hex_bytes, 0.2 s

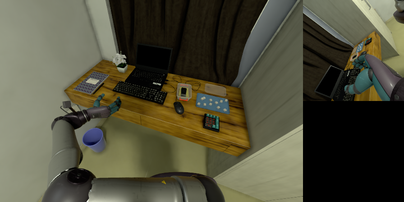R -212 464 452, 22 8 97, 97 10 -23, 71, tips 15 3 124, 21 89 126, 4 90 125, -12 90 122, -28 92 108. Base. Camera 694, 0 73 68, 100 0 0

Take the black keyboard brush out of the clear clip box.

83F982929AC263A8266E680081B8018007E87FA8007E98008007D18007F97C4803800800800
